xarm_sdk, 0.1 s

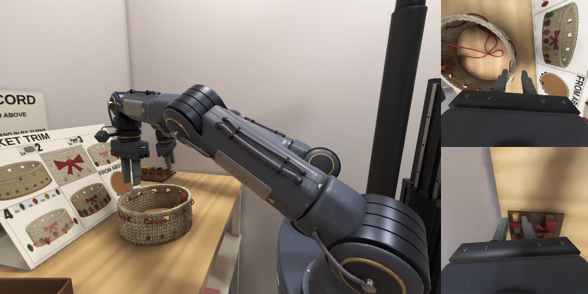R 672 -413 61, -1 -35 -94, -1 94 -35, 30. L 613 -29 118, 0 0 -100, 96 -27 0, 30. Base. Camera 213 520 347, 22 -95 -20, -97 -23 1
right.set_servo_cartesian([672.5, -412.6, 61.1, -159.4, -0.8, -179.7])
right.set_gripper_position(231)
left.set_servo_cartesian([613.0, -29.1, 118.0, 179.8, -0.2, 74.5])
left.set_gripper_position(231)
base.move(0.0, 0.0, 0.0)

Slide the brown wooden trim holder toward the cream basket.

right.set_servo_cartesian([675.6, -416.4, 56.7, -159.1, 0.1, -179.4])
left.set_servo_cartesian([613.1, -28.1, 117.8, 179.7, -0.1, 74.6])
base.move(0.2, -0.2, 0.0)
